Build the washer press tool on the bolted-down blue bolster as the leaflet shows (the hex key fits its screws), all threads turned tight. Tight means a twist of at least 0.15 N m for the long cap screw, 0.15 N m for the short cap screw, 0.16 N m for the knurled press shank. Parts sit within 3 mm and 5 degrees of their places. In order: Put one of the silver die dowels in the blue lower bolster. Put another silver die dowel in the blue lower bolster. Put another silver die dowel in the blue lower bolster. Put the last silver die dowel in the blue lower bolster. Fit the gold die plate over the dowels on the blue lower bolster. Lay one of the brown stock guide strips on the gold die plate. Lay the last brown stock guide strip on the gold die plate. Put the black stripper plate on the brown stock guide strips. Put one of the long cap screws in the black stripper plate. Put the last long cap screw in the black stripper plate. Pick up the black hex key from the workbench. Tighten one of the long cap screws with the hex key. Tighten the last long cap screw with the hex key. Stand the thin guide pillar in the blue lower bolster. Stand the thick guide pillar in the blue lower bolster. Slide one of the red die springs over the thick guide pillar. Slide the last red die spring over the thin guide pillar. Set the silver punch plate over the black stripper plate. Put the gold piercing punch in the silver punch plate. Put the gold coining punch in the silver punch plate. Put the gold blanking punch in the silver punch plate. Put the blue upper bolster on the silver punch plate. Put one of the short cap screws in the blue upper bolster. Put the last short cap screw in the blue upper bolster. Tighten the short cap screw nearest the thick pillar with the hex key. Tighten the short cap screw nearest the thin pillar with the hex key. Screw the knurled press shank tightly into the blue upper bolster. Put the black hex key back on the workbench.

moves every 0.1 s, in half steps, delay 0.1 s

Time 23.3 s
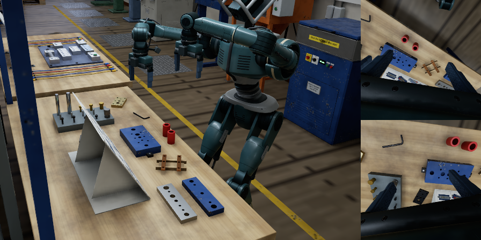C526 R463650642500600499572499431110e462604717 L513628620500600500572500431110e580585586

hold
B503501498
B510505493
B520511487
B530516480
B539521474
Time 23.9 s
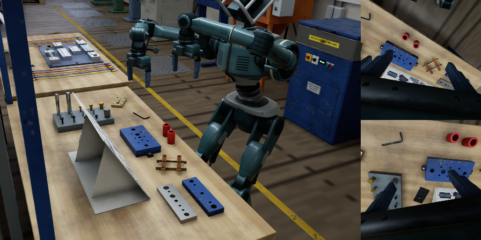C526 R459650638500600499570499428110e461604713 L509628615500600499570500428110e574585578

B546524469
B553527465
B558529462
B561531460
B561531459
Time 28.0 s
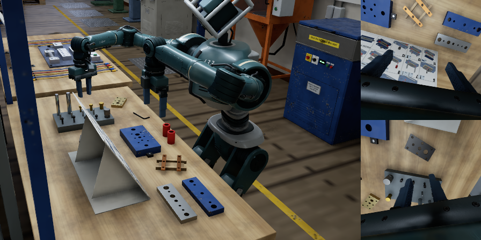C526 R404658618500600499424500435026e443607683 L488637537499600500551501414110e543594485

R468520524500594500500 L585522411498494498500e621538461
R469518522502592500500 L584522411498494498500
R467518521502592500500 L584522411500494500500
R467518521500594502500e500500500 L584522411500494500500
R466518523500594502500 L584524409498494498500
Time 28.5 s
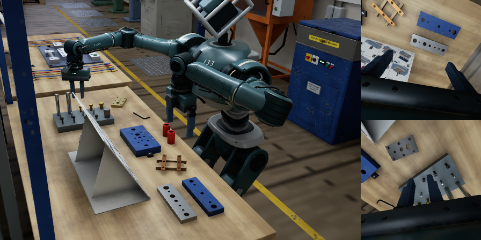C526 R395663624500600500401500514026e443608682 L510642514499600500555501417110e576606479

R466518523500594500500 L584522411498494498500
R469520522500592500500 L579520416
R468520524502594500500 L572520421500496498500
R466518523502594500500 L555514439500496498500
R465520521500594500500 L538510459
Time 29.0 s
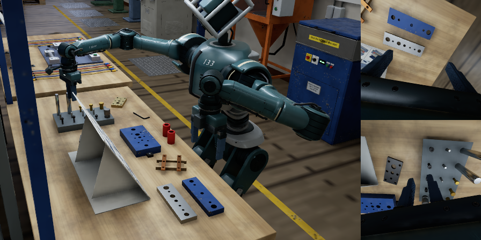C526 R386668630501600500446500584026e442610681 L529648493500600501559501419110e601617486

R467520521500592502500 L519504479498498500500
R468518524500592500500
R467518521500592500500e496502483
R467520521502592500500
R467518521502594500500
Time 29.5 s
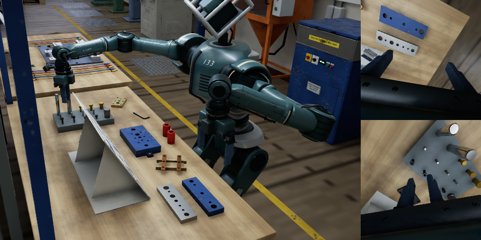C526 R377673636500600500527500596026e441612676 L532648491500600500559500419110e604618487

R469518522500594500500
R467520521500590502500
R469526520502586500500
R478532515502562500500
R487534508500536500500
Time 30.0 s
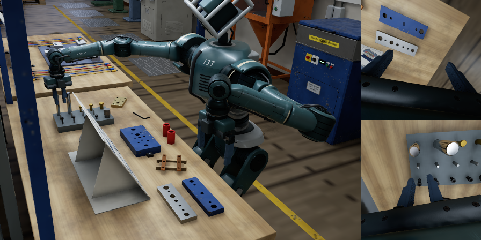C526 R370680641500600500586500551026e439617669 L532648491500600500559500419110e603618487

R493522505500516502500
hold
R500500500500500500500
hold
hold
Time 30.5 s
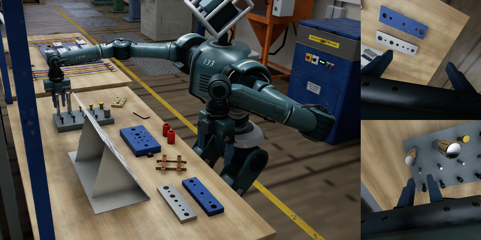C526 R369683642500600500590500544026e439618668 L532648491500600500559500419110e603618487

R498518500
R498538500
R498548500
R498548500500502500500
R498542500
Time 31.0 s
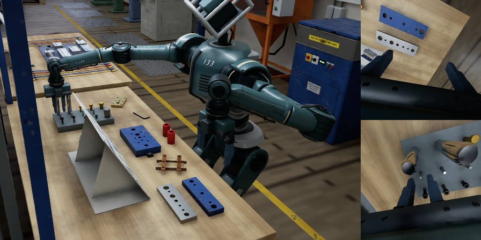C526 R369691642500600500590500544026e439623665 L532648491500600500559500419110e603618487

R500536500
R500520500
hold
R500500500
R500500500500500500474
hold
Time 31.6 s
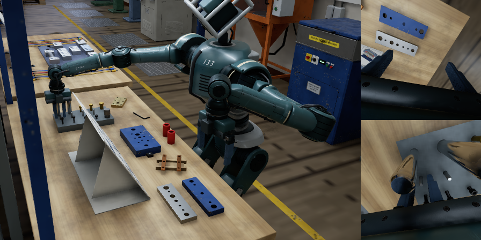C526 R369696642500600500590500544025e439626663 L532648491500600500559500419110e603618487

hold
hold
hold
hold
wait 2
R500480500
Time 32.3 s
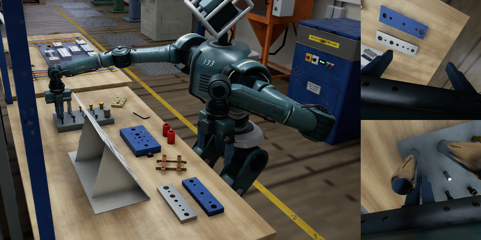C526 R369696642500600500590500544007e439626663 L532648491500600500559500419110e603618487

R502458500
R508434497500496500500
R522424489500492500500
R546432478500486500500
R570446466500480500500
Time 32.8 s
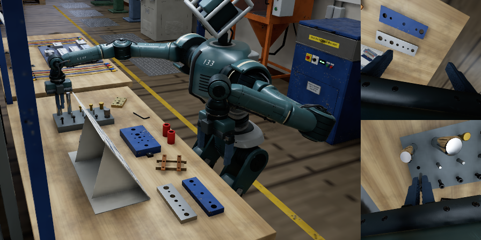C526 R373681640500600500587500549007e440616674 L532648491500600500559500419110e603618487

R589464456500472498500
R602480448500466498500e517476551
R611496441500464498500e515482538
R615506442500464498500
R615510442500464498500
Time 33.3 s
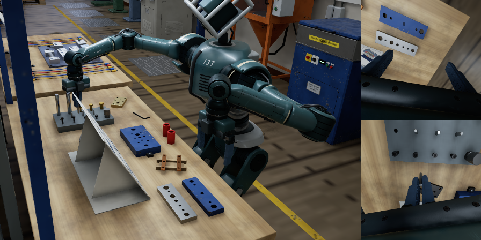C526 R400676626500600500570500571007e444611686 L532648491500600500559500419110e603618487

R614512440500464498500 L500500500
R614512440500462500500
R613514442500462500500
R614514440500464498500
R612512439500464498500e486494458
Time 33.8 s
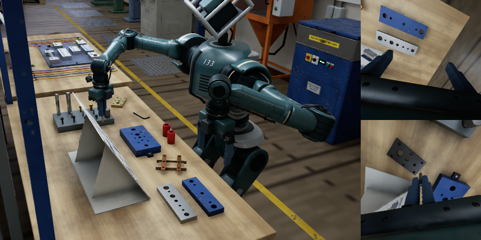C526 R430679611499600500543500590007e443611684 L532648491500600500559500419110e603618487

R614512440500464498500
R613512444500464500500
R607514445498466500500
R600518448498468498500
R576524460500476498500
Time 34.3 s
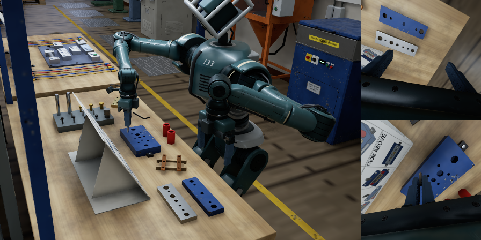C526 R459682596500600500512500599007e439611667 L532648491500600500559500419110e603618487

R544528476500486500500
R520524491500494500500
R507512497
hold
R498500500
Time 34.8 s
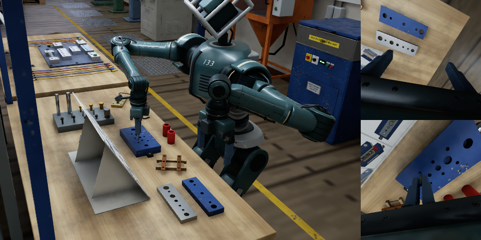C526 R465687593500600500506500600007e439614661 L532648491500600500559500419110e603618487

hold
R500504500498498500500
R503510496498498498500
R503512496
R502508498
R500510500
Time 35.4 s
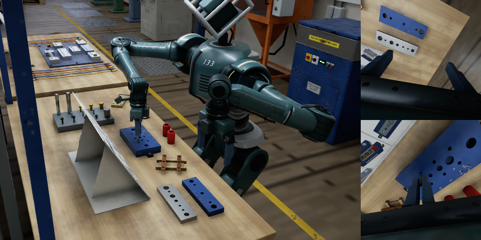C526 R466689592501600499505500600007e439615661 L532648491500600500559500419110e603618487

R500514500
R500518500
R498520500
R498514500
hold
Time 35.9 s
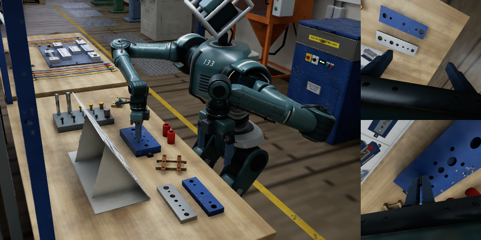C526 R466693592501600499505501600007e439618660 L532648491500600500559500419110e603618487

hold
R500502500500500502514
hold
hold
hold
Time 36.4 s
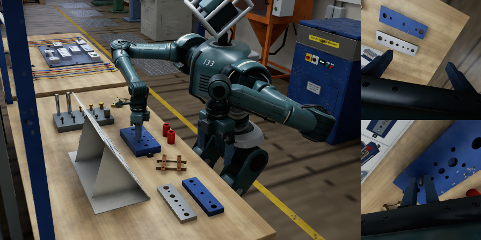C526 R466693592500600499505501600021e439618660 L532648491500600500559500419110e603618487

R500496500
R500476500e499480504
R495456503500502500505e501470510 Le498500502
R482440512500506500500e502464529
R462442525500514498500e505470547
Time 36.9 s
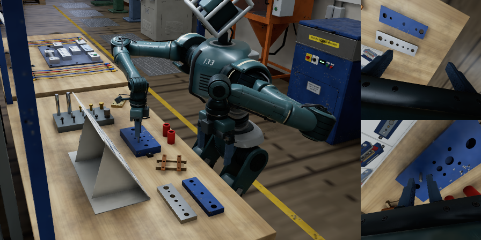C526 R464685593500600499507501600026e439613663 L532648491500600500559500419110e603618487

R431454545500524498500e510480572
R408476562500534498500e515492589
R395494570500538500500e520500586
R393502571500540500500e522506574
R391504571502540500500e521504564
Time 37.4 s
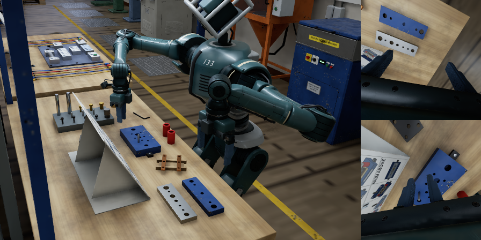C526 R440679609501600499536501593026e443610683 L532648491500600500559500419110e603618487

R393506571502540500500
R391506571500540500500
R391506571500540500500
R391506571502540502500
R393506569502538502500
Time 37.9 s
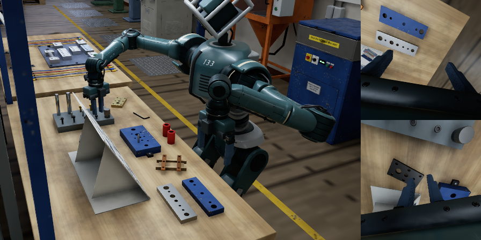C526 R411681627501600499567500574026e447613693 L532648491500600500559500419110e603618487

R393506569500538500500
R393506569500540500500
R398508566502538502500e488502474
R411512554502532502500
R440522536502520502500
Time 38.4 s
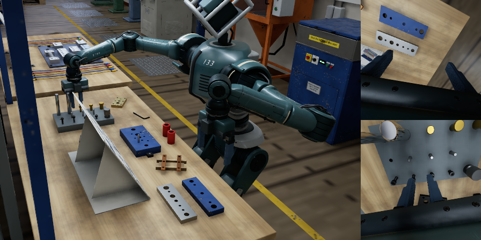C526 R385683645501600500588500548026e445614689 L532648491500600500559500419110e603618487

R469530518500510500500
R487520504500504502500
hold
hold
hold
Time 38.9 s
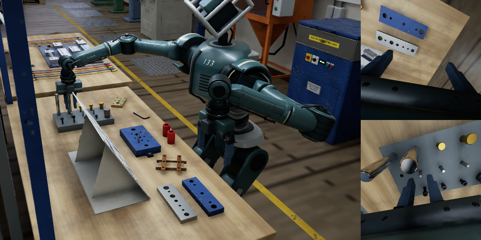C526 R380687648500600499590500543026e444617686 L532648491500600500559500419110e604618487

R500520500
R500538500
R500546500
R498540498
R498524498
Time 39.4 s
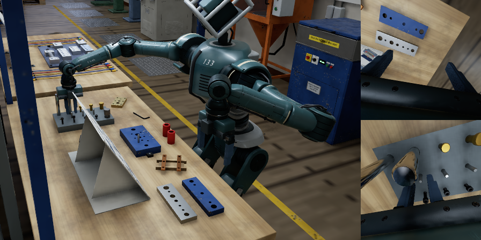C526 R380695648500600500590500543026e443620685 L532648491500600500559500419110e604618487

R500510500
hold
R500500500500498500474
hold
hold
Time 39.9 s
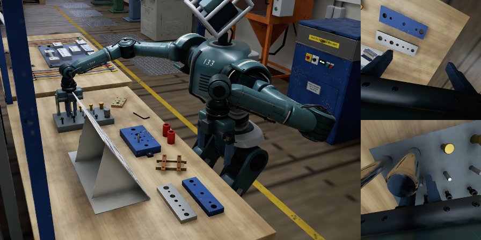C526 R380696647500600500590500544012e443621684 L532648491500600500559500419110e604618487

hold
hold
hold
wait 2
R500478500
R504454501
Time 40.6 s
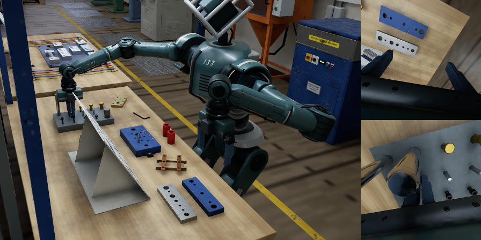C526 R380695647500600500590500544007e443620684 L532648491500600500559500419110e604618487

R514436500500498500500
R533434499500496500500
R570450492500488500500
R605472487500482500500
R624492481500478498500
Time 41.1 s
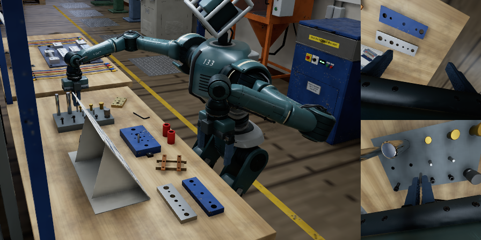C526 R394681646499600500586501551007e449614697 L532648491500600500559500419110e603618487

R629502474500476498500e535496553
R626506464500476498500e525494536
R626506451500476498500
R620508440500476498500
R615508432500474498500
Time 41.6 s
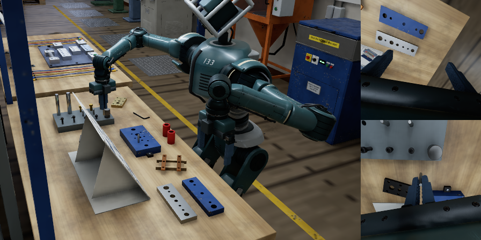C526 R427682635499600500573501568007e454613705 L532648491500600500559500419110e604617487

R610508423500474498500
R603508418500476498500e461494436
R593508416498478498500e458490423
R580512423498480498500
R554522445500486500500
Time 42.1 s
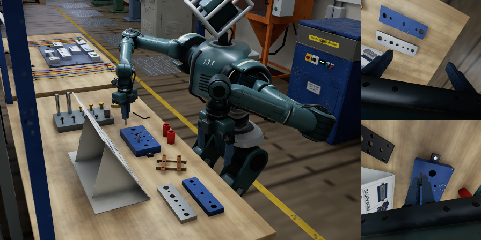C526 R453684615500600500557500582007e445612688 L532648491500600500559500419110e604618487

R529528470
R512522490498498500500
hold
hold
hold
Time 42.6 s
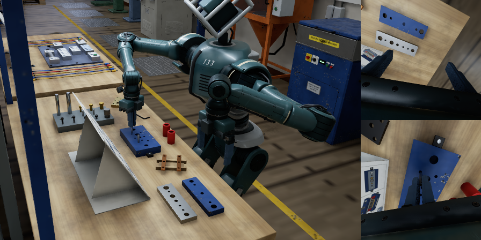C526 R457688611500600499554501584007e443614683 L532648491500600500559500419110e603618487

R498502500500500498500
R496504499
R496506499
R498508500
R500512500
R500516500
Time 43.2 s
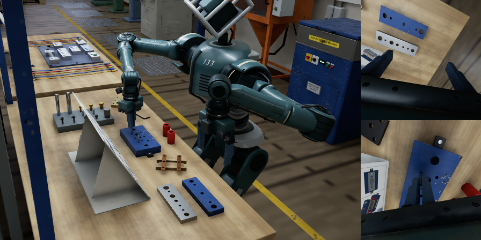C526 R456689611501600499554500584007e443615683 L532648491500600500559500419110e604618487

R500518500
R500518500
hold
R500504500
hold
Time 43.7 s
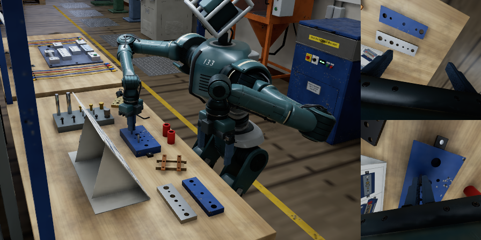C526 R456693611501600499554500584007e443617683 L532648491500600500559500419110e604618487

hold
R500504500500500500514
hold
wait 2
R500488500
R500470500
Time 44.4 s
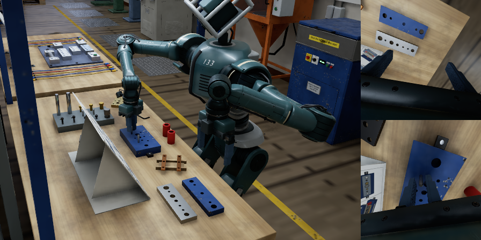C526 R456693611501600499554500584021e443617683 L532648491500600500559500419110e604618487

R495458503500500500505
R487458508500498500500
R467468521500492500500
R439482542500486500500
R417492555500482500500
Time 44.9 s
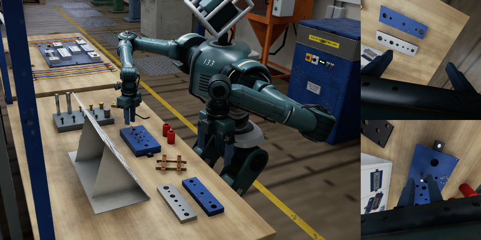C526 R451684614501600499551500586026e445613690 L532648491500600500559500419110e604618487

R406496563500478500500e527494550
R402496567502476500500
R402496567500478500500
R402498567500478500500
R400498566500476502500
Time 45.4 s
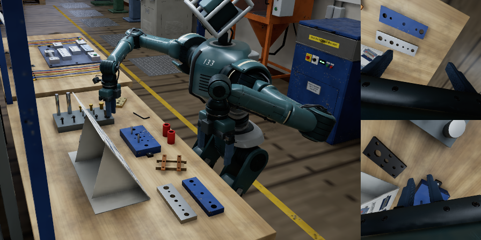C526 R426683631501600499534501594026e452613701 L532648491500600500559500419110e604618487

R400498566500476502500
R399496568500476502500
R406498563500478502500
R413504556502480502500
R433514543502484500500e485500478
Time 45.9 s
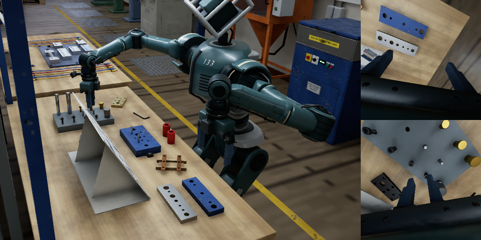C526 R400682648500600499514501599026e452615701 L532648491500600500559500419110e604618487

R460524525500490500500
R480522509500494502500
hold
hold
hold
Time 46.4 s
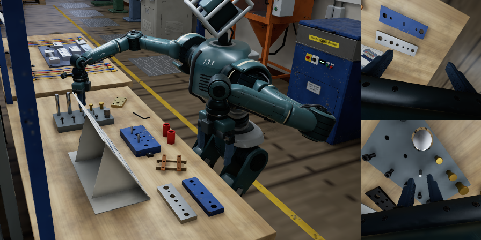C526 R392686653500600499507501600026e450615699 L532648491500600500559500419110e604618487

hold
R500520498
R498538498502502500500
R498546500
R498540500
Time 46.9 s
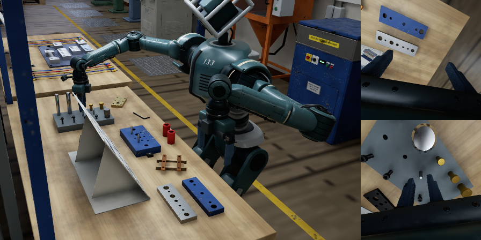C526 R392691653500600500507500600026e449617698 L532648491500600500559500419110e604618487

R500526500
hold
R500500500
R500498500500500500474
hold
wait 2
